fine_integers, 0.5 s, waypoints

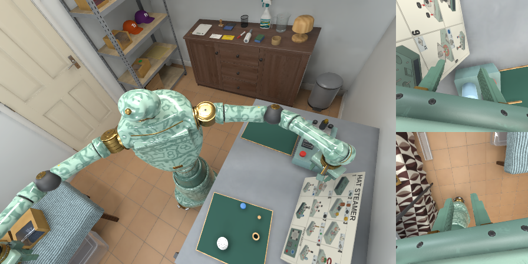R 460 -644 277, 0 -1 -100, -57 -82 0, 32. L 417 652 196, 0 1 -100, -93 -38 -1, 61. Base. Camera 641 220 1072, -58 -5 -81, 20 96 -19
46010,-64423,27723,29936,-9393,77,3181,41700,65224,19551,-26016,17450,68,6075,0,0,0

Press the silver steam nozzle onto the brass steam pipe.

46049,-64440,27697,29939,-9392,73,3181,46147,51193,17119,-20871,23442,63,6929,12,-12,0
